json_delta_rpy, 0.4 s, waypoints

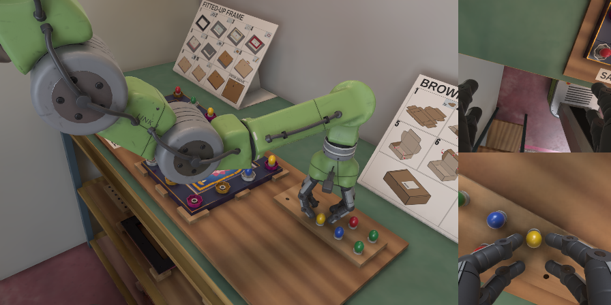R 537 -355 48, 0 0 -100, -43 90 0, 24, tips 19 -20 147, 18 20 146, -18 20 146, -18 -20 147. L 336 458 168, 0 0 -100, 17 -99 0, 126, tips 18 74 147, 18 -74 147, -18 -74 147, -18 74 147. Base. Camera -29 -627 584, 59 59 -56, 73 -68 5

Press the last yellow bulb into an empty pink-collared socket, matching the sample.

{"right": {"position": {"x": 0.1, "y": -0.4, "z": -0.3}, "rotation": {"roll": 0.0, "pitch": 0.1, "yaw": -0.4}, "grip": 0.10, "thumb": {"thumb_x": 0.0, "thumb_y": 6.4, "thumb_z": 0.0}, "index": {"index_x": 0.0, "index_y": -4.0, "index_z": 0.0}, "middle": {"middle_x": 0.0, "middle_y": -5.0, "middle_z": 0.0}, "ring": {"ring_x": 0.0, "ring_y": 6.0, "ring_z": 0.0}}, "left": {"position": {"x": 0.1, "y": -0.1, "z": 0.0}, "rotation": {"roll": -0.1, "pitch": 0.0, "yaw": 0.0}}}
